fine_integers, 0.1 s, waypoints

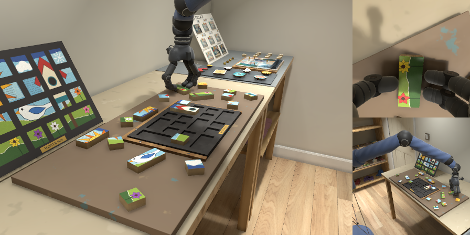R 473 -1089 831, 0 1 -100, -84 -54 -1, 38, tips 0 -31 159, 15 30 160, -15 30 160. Base. Camera 594 104 1190, -8 -92 -38, -100 8 3
47263,-108871,83121,-27471,15020,73,3848,0,-3142,15889,1517,2959,16029,-1517,2953,16030,0,0,0

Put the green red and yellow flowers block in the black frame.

47312,-108865,83089,-27461,15063,48,3810,0,-3135,15891,1517,2998,16019,-1517,2993,16020,-2,-3,2
